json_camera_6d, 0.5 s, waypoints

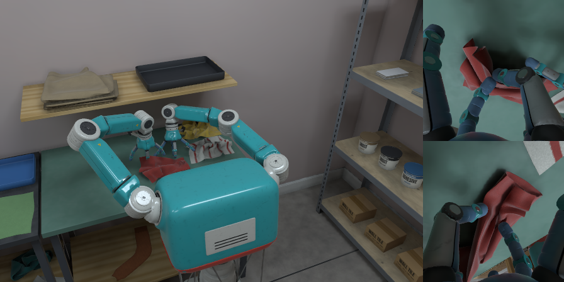R -180 66 1735, 6 96 26, 24 24 -94, 24, tips 0 -19 123, 95 0 109, 0 18 123, -93 0 112. L -296 71 1646, -4 74 67, -25 -66 71, 0, tips 0 8 121, 75 0 122, 0 -5 119, -75 0 122. Base. Camera 1858, 0 -83 -55
{"right": {"position": [-0.180, 0.066, 1.735], "rotation": [0.968, -0.122, 0.217, 0.241, 0.237, -0.941], "gripper": 0.024, "thumb": [0.000, -0.019, 0.123], "index": [0.095, 0.000, 0.109], "middle": [0.000, 0.018, 0.123], "ring": [-0.093, 0.000, 0.112]}, "left": {"position": [-0.296, 0.071, 1.646], "rotation": [-0.968, 0.140, -0.209, -0.248, -0.660, 0.709], "gripper": 0.000, "thumb": [0.000, 0.008, 0.121], "index": [0.075, 0.000, 0.122], "middle": [0.000, -0.005, 0.119], "ring": [-0.075, 0.000, 0.122]}, "base": [0.000, 0.000, 0.000]}

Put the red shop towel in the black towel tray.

{"right": {"position": [-0.189, 0.088, 1.745], "rotation": [0.969, -0.125, 0.215, 0.239, 0.228, -0.944], "gripper": 0.024, "thumb": [0.000, -0.019, 0.123], "index": [0.096, 0.000, 0.108], "middle": [0.000, 0.019, 0.123], "ring": [-0.094, 0.000, 0.110]}, "left": {"position": [-0.296, 0.071, 1.646], "rotation": [-0.968, 0.139, -0.209, -0.248, -0.660, 0.709], "gripper": 0.000, "thumb": [0.000, -0.004, 0.114], "index": [0.075, 0.000, 0.122], "middle": [0.000, 0.010, 0.109], "ring": [-0.075, 0.000, 0.122]}, "base": [0.000, 0.000, 0.000]}
